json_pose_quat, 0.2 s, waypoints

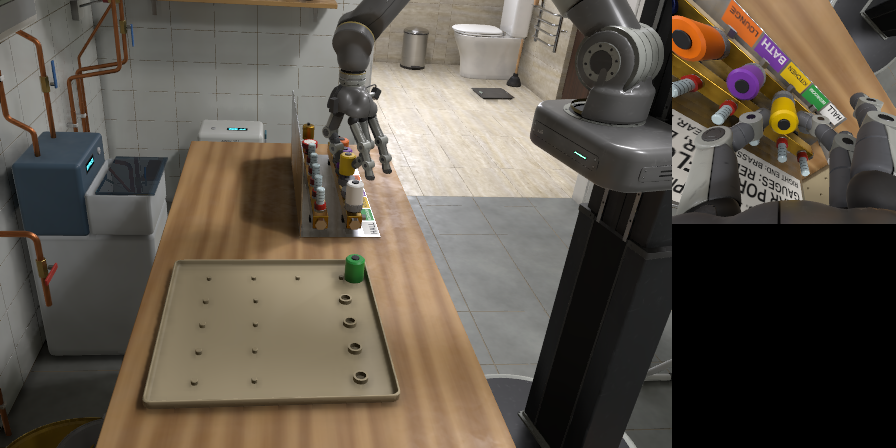R 444 -353 124, -1 2 -100, -49 87 2, 30, tips 0 -28 176, 30 95 177, 0 25 177, -30 95 176. Base. Camera 891 944 677, -28 -84 -47, -96 28 6
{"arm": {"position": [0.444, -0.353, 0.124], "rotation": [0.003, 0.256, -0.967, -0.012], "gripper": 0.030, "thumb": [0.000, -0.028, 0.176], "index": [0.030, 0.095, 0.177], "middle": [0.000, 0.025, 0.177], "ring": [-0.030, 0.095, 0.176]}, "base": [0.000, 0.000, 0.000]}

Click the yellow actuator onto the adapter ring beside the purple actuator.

{"arm": {"position": [0.444, -0.353, 0.118], "gripper": 0.016, "thumb": [0.000, -0.003, 0.166], "index": [0.030, 0.094, 0.177], "middle": [0.000, -0.013, 0.160]}}
